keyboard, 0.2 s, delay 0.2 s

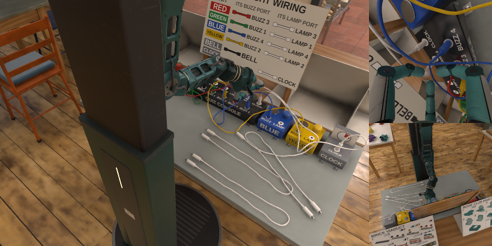R 256 679 880, 37 80 47, -93 29 25, 27, tips 0 -22 137, 20 11 137, -18 10 136. Base. Camera 781, 0 70 71, 100 -1 0

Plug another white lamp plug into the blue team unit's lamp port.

> d5 r12 s14 e7 j3 x3
